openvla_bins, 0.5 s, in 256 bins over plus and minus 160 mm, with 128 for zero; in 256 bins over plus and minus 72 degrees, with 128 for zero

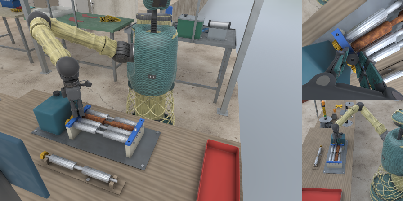R -351 49 923, -4 81 58, 36 56 -75, 31. Base. Camera 703, 4 -81 -58

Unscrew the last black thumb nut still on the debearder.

128 128 128 132 48 69 1 128 128 128
